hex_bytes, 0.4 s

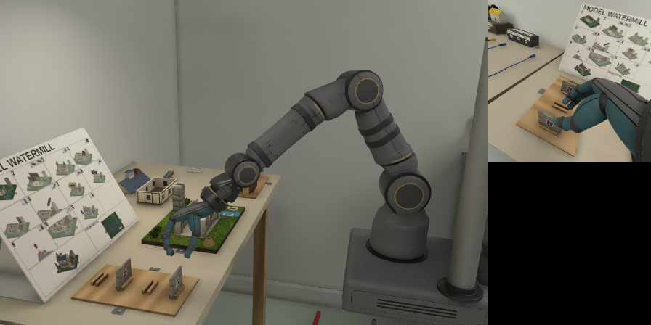R -131 474 886, -13 86 -50, -97 0 25, 24, tips 13 21 105, 20 58 105, 6 58 105. Base. Camera 566, 0 30 95, 100 -1 0

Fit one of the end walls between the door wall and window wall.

7FB80980B800800800B27800800800800800800800800800800800800
